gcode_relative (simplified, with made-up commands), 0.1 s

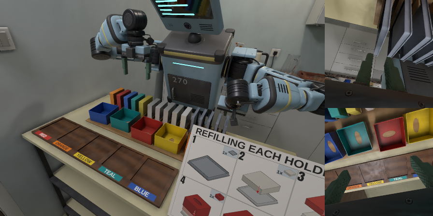R 405 -151 1132, 0 0 -100, 0 100 0, 110. L 253 261 982, -64 -1 -77, 1 -100 1, 22. Base. Camera 948 252 1339, -78 -38 -49, -47 88 5

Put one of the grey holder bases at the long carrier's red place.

T1 G91 G1 X2.5 Y-2.1 Z-1.0 A0.8 B1.0 C-0.7 S110.0
T2 G91 G1 X0.3 Y0.4 Z-5.3
